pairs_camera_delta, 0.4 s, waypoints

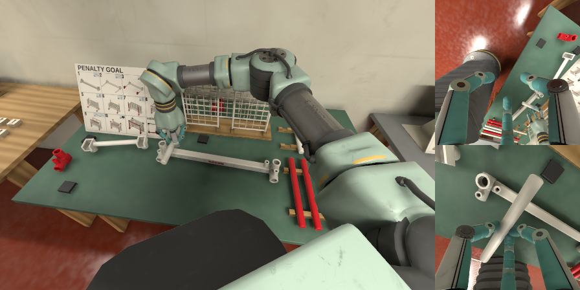R -151 -12 643, 0 67 74, 98 15 -14, 11, tips 0 -23 146, 6 7 143, -5 7 143. L -447 39 267, 0 67 74, -75 -49 44, 52, tips 0 34 147, 29 -17 147, -29 -17 147. Base. Head -22 48. Camera 610, 0 -67 -75

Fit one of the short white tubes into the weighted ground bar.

R: position x=-102 y=+132 z=+7 rotation rx=+0.3 ry=-0.2 rz=+0.2 grip=-11 thumb thumb_x=+0 thumb_y=+22 thumb_z=-11 index index_x=-16 index_y=-14 index_z=-13 middle middle_x=+16 middle_y=-14 middle_z=-13 | L: position x=+0 y=+0 z=+0 grip=-1 index index_x=+0 index_y=+0 index_z=+0 middle middle_x=+0 middle_y=+0 middle_z=+0 | base forward=+0 left=+0 turn_left=+0.0
